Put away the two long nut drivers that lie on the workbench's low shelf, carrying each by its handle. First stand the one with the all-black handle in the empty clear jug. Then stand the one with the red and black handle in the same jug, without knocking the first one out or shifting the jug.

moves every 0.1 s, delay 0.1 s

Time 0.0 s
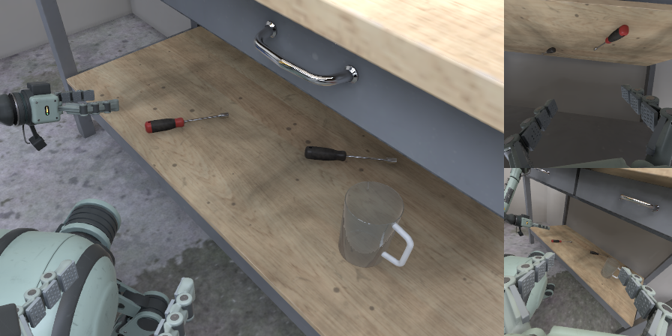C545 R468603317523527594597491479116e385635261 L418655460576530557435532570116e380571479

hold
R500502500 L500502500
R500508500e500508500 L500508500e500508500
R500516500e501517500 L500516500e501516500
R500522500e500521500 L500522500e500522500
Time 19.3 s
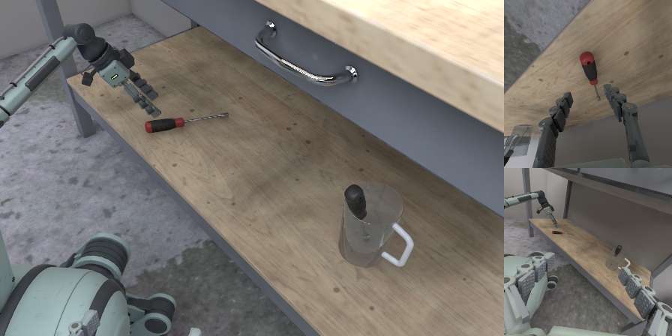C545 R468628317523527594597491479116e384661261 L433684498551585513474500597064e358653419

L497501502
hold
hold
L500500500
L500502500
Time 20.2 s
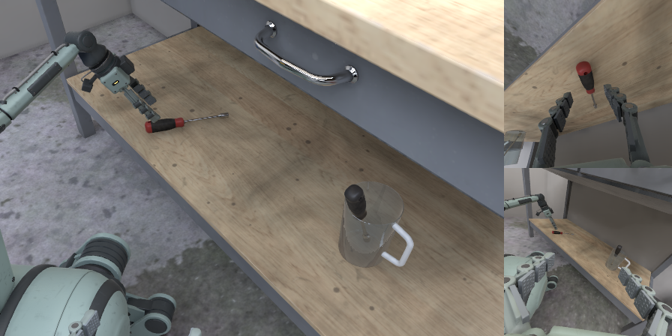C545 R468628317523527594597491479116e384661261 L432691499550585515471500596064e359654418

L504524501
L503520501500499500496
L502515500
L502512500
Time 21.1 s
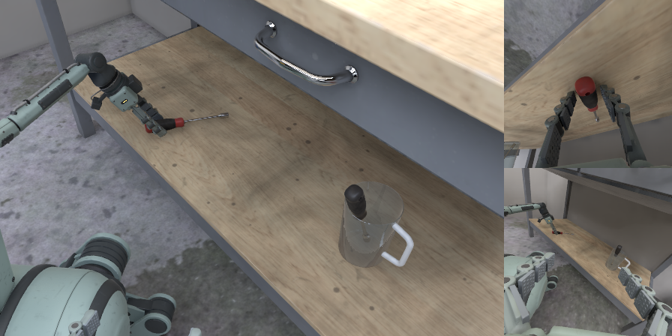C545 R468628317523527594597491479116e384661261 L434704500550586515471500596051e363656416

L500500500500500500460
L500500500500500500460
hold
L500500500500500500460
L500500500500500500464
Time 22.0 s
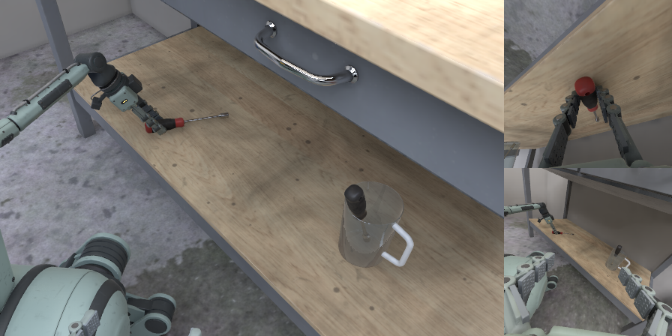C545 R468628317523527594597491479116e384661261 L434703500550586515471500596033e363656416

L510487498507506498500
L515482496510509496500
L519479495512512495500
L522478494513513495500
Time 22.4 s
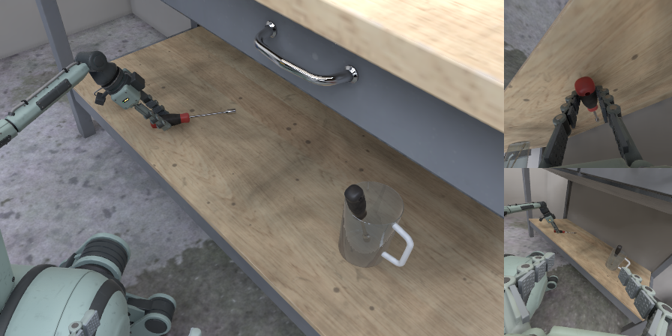C545 R468628317523527594597491479116e384661261 L440696498556581520484487598033e361656414

L523477494514513495500
L523478493514512494500
L524479492514513494500
L525479491514513495500
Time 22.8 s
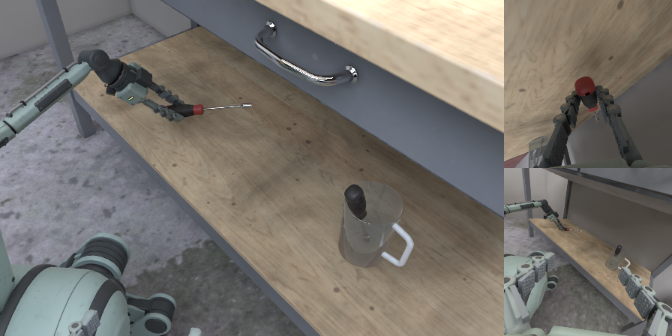C545 R468628317523527594597491479116e384661261 L449688495565572524500469595033e361656413

L525479491514513495500e497498501
L525479490514513495500e497498501
L525480489515512495500e498500501
L525480488515512494500e499501500
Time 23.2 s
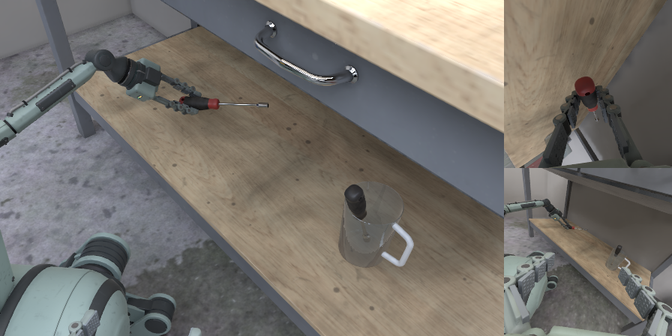C545 R468628317523527594597491479116e384661261 L461679491574562525515448584033e360655413

L525481487515512494500e500500501
L525481487515511495500
L525482486515511495500
L526481485515511494500
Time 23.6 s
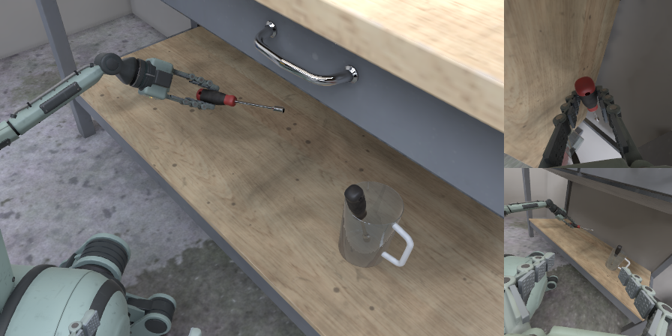C545 R468628317523527594597491479116e385661261 L472670486583551525524428565033e360655414

L526482485516511494500
L526482485516511495500
L525481484516510495500
L525481483516509494500
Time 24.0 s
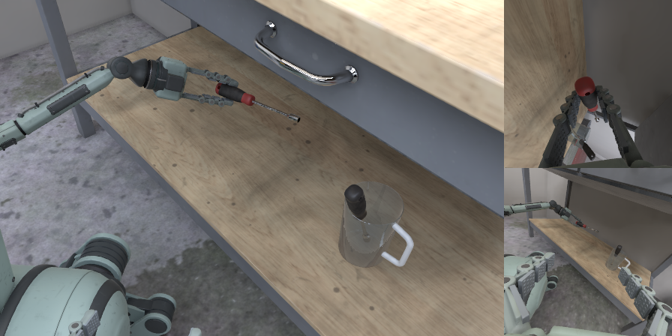C545 R468628317523527594597491479116e385661261 L485661478591537521527411538033e362655417

L526482483516509494500
L526482483517509495500
L526482483517509495500
L526482482517509494500
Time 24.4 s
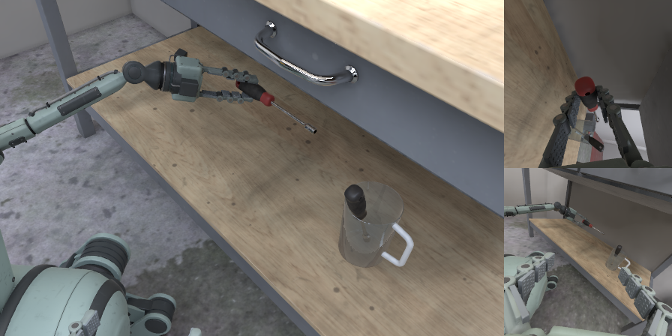C545 R468628317523527594597491479116e385661261 L496654471595526517524404513033e364655420

L525483481517509494500
L525483480517508495500
L525483480517508495500
L525483479517508495500
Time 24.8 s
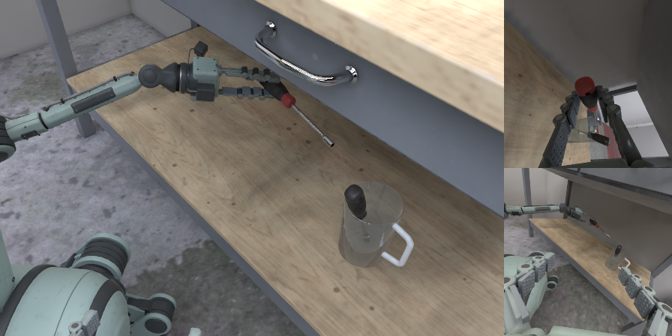C545 R468628317523527594597491479116e385661261 L509645462599514508515403480033e370654429

L524484479517508496500
L524485478517508496500
L523485478517508496500
L523485477517508496500
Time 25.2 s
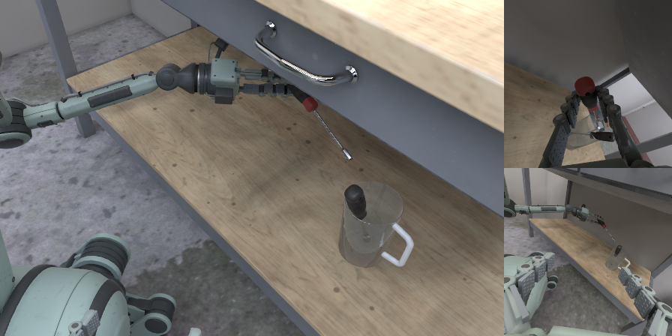C545 R468628317523527594597491479116e385661261 L519639453600507500507410456033e375652436

L522486477517509496500
L521487477517509496500
L520487477518508497500
L519488477518508497500
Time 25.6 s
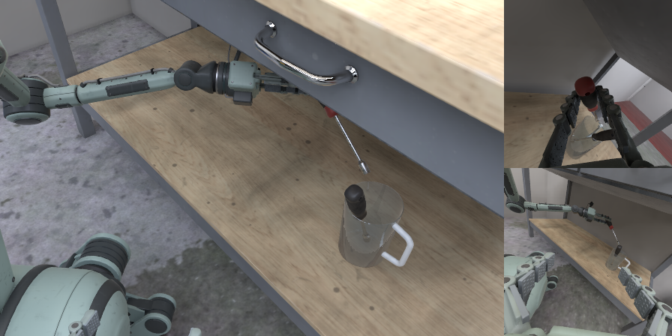C545 R468628317523527594597491479116e385661261 L530633442599503488494428431033e385646450

L518489477517509497500
L517491477517509498500
L516492478516508498500
L513493480514508498500
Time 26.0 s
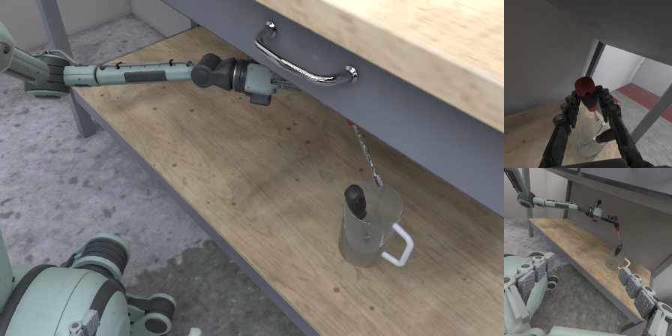C545 R468628317523527594597491479116e385661261 L537629433597504477483447417033e393639458

L511494483513507499500
L508496487511506500500
L506497490508504500500
L503498494504502500500
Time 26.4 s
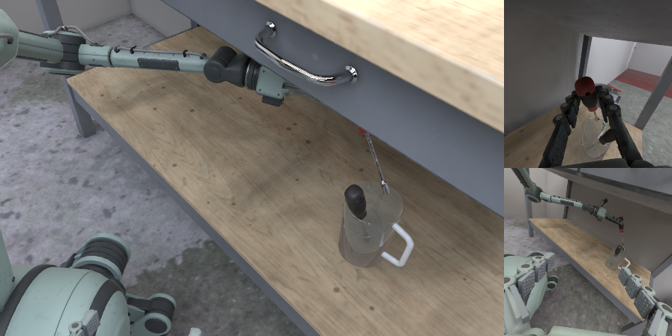C545 R468628317523527594597491479116e385661261 L542627426595508469474463411033e401630466

hold
hold
hold
L505509497501502503500
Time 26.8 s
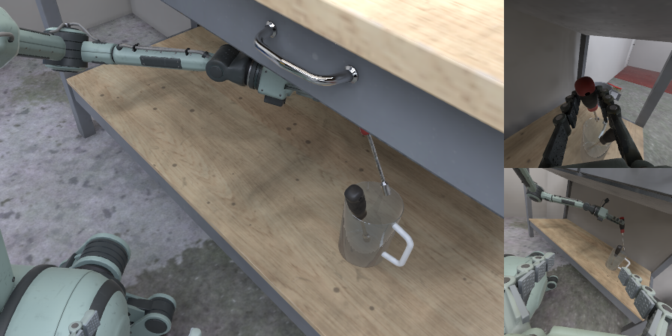C545 R468628317523527594597491479116e385661261 L542627425594509468473465410033e402628467

L510519494502503506500
L513525494502503509500
L514528493503504510500
L515530492504504510500
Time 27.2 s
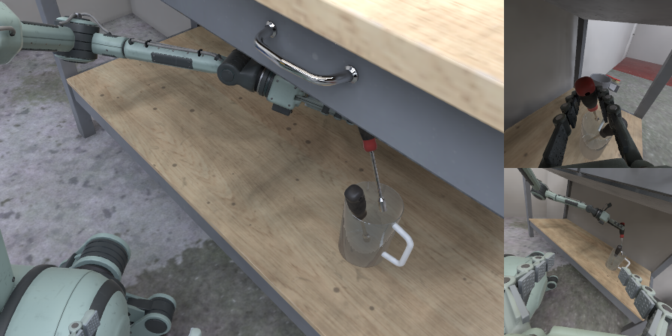C545 R468628317523527594597491479116e385661261 L547636422591520464472465411033e408624469

L515531492503504511500
L515530491503504510500
L514528492503504509500
L512526492503503509500
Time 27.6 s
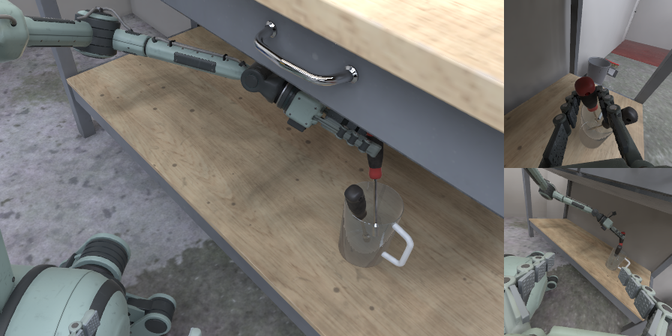C545 R468628317523527594597491479116e385661261 L554651418584537459472465411033e422621467

L511523493502502507500
L509519494502502505500
L507516495501502505500
L505511496501501504500
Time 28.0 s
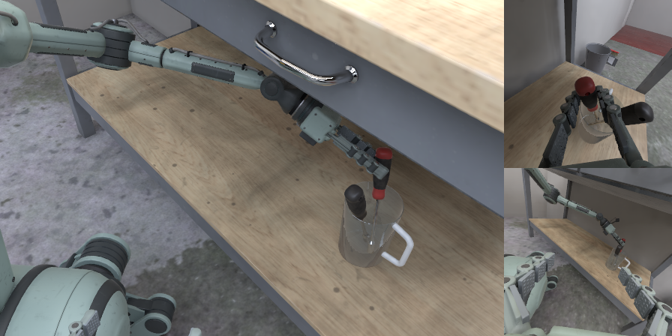C545 R468628317523527594597491479116e385661261 L558659415579545458472465410033e427624464

L504509497501501503524
hold
hold
hold
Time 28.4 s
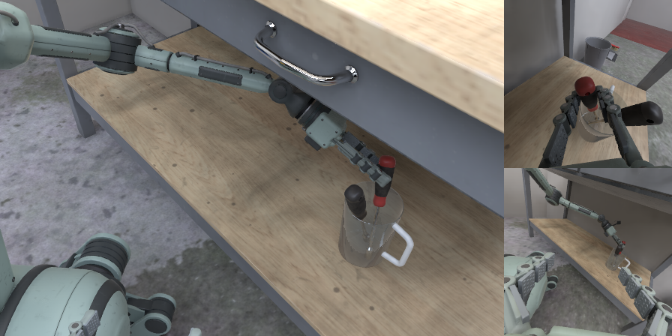C545 R468628317523527594597491479116e385661261 L560662414576548457472465411035e430625461

hold
hold
hold
hold
L488502506
